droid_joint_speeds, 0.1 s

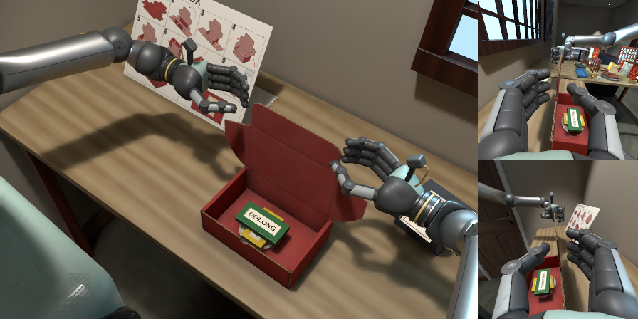R joints 54 43 -57 67 -51 59 123, 622 -123 276, 3 100 0, 100 -3 -4, 26, tips 0 -22 145, 23 21 146, 0 21 146, -23 21 146. L joints 49 49 -57 78 -35 55 134, 611 130 278, 10 -99 0, -99 -10 2, 26, tips 0 23 145, 23 -21 146, 0 -21 146, -23 -21 146. Torso joints 821. Base. Camera 66 -349 990, 47 41 -78, 65 -76 -1

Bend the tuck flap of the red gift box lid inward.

[-0.05, -0.06, 0.04, 0.16, 0.18, -0.17, 0.18, 0.80, 0.000, 0.000, 0.000, 0.000, 0.000, 0.000, 0.000, 0.000, 0.000, 0.000, 0.000, 0.000, 0.00, -0.12, -0.01, 0.10, 0.10, -0.21, 0.10, 0.79, 0.000, 0.000, 0.000, 0.000, 0.000, 0.000, 0.000, 0.000, 0.000, 0.000, 0.000, 0.000, -0.008, 0.000, 0.000, 0.00]
